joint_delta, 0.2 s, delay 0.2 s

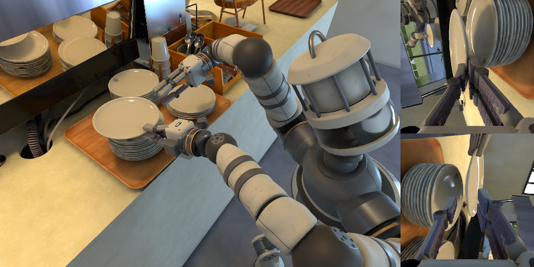R joints 169 -6 -80 125 97 -107 -38, 384 -378 1077, 88 36 -30, 28 11 96, 34. L joints 147 -1 78 92 52 30 -8, 454 -254 1067, 55 -78 -31, -17 25 -95, 3. Torso joints 383. Camera 490 261 1555, -23 -67 -71, -95 32 0

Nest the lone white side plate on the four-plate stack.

R478479562501567535509500 L495500503501487503506497
